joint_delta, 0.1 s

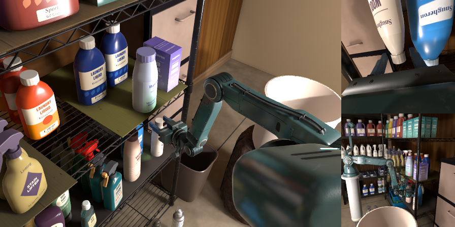R joints 17 92 83 0 -75 0, 611 -181 672, 94 -28 -18, 28 96 0, 60. Camera 76 582 1528, 40 -64 -65, -80 -59 8

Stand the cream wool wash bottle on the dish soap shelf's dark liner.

R499471613507426508500
